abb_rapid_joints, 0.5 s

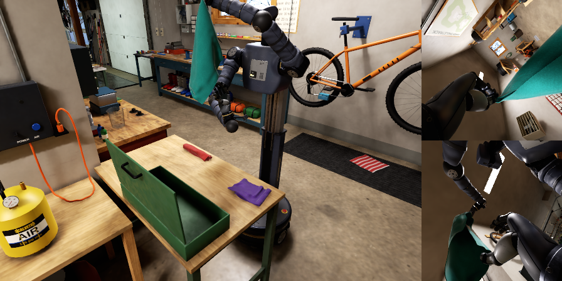R joints 42 -2 -76 67 -124 -115 133, 481 19 549, 66 -16 74, -72 -44 54, 65, tips 15 7 125, 21 87 125, 4 87 125, -12 87 121, -28 89 109. L joints 136 -12 -86 56 34 -103 -22, 552 -4 970, 41 91 7, -91 41 0, 0, tips 15 -48 123, 24 -55 127, 3 -45 124, -12 -47 122, -28 -49 109. Torso joints 932. Base. Camera 1371 953 926, -59 -66 -46, -74 68 -2
T_ROB_R: MoveAbsJ [42.1,-2.3,-75.6,67.0,-124.2,-114.5,133.5], vmax, fine, tool0;
T_ROB_R: g_MoveTo 64.9;
T_ROB_R: Set_thumb [15.0,7.0,124.6];
T_ROB_R: Set_index [21.1,86.8,125.4];
T_ROB_R: Set_middle [4.0,87.1,125.1];
T_ROB_R: Set_ring [-12.0,87.1,121.3];
T_ROB_R: Set_little [-27.5,89.2,108.7];
T_ROB_L: MoveAbsJ [135.6,-11.8,-86.1,55.5,33.8,-103.2,-22.2], vmax, fine, tool0;
T_ROB_L: g_MoveTo 0.0;
T_ROB_L: Set_thumb [14.9,-47.8,123.0];
T_ROB_L: Set_index [23.7,-54.7,127.0];
T_ROB_L: Set_middle [2.9,-45.1,124.1];
T_ROB_L: Set_ring [-12.3,-46.6,121.9];
T_ROB_L: Set_little [-27.6,-48.9,109.1];
Set_torso [932.4];
Set_base [0.0,0.0,0.0];

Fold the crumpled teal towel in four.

T_ROB_R: MoveAbsJ [46.2,-2.0,-77.1,67.5,-120.8,-113.7,132.3], vmax, fine, tool0;
T_ROB_R: g_MoveTo 65.3;
T_ROB_R: Set_thumb [15.1,6.7,124.6];
T_ROB_R: Set_index [21.1,86.6,125.4];
T_ROB_R: Set_middle [4.0,87.3,125.1];
T_ROB_R: Set_ring [-12.0,86.9,121.3];
T_ROB_R: Set_little [-27.6,89.2,108.6];
T_ROB_L: MoveAbsJ [135.5,-11.7,-86.1,55.8,33.7,-103.3,-22.2], vmax, fine, tool0;
T_ROB_L: Set_thumb [19.2,-73.3,108.4];
T_ROB_L: Set_index [18.7,-31.1,116.2];
T_ROB_L: Set_middle [4.7,-39.0,121.1];
T_ROB_L: Set_ring [-12.3,-47.4,121.9];
T_ROB_L: Set_little [-27.6,-48.9,109.0];
